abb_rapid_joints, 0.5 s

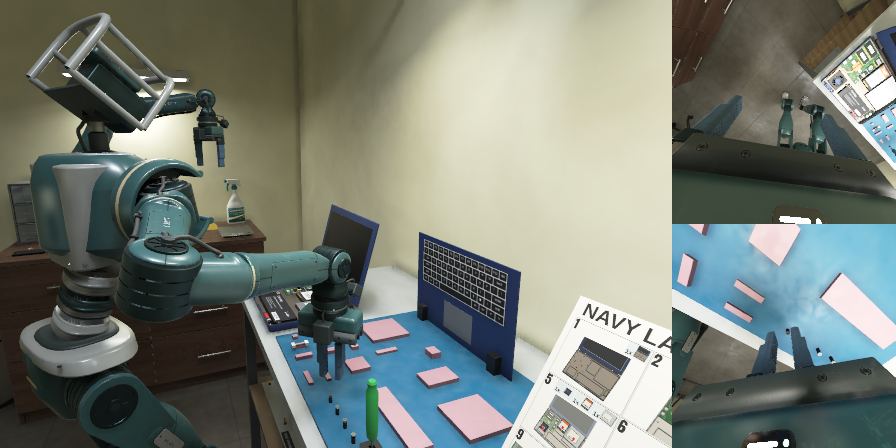R joints 100 126 -114 124 -104 80 -17, 181 -511 62, 1 0 -100, 29 -96 1, 20. L joints 141 37 -124 80 -52 99 -146, 472 249 407, 0 0 -100, 0 -100 0, 110. Torso joints 408. Base. Camera -335 -930 490, 77 60 -21, 62 -79 -1
T_ROB_R: MoveAbsJ [99.5,126.2,-113.6,123.8,-103.9,79.6,-17.2], vmax, fine, tool0;
T_ROB_R: g_MoveTo 20.3;
T_ROB_L: MoveAbsJ [141.4,37.0,-123.5,80.5,-52.1,98.7,-145.7], vmax, fine, tool0;
T_ROB_L: g_MoveTo 110.0;
Set_torso [407.7];
Set_base [0.0,0.0,0.0];

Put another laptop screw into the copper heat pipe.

T_ROB_R: MoveAbsJ [98.6,130.7,-113.7,117.7,-103.4,77.2,-24.5], vmax, fine, tool0;
T_ROB_L: MoveAbsJ [141.4,37.1,-123.6,80.6,-52.1,98.6,-145.6], vmax, fine, tool0;
Set_base [-0.1,-0.1,0.0];
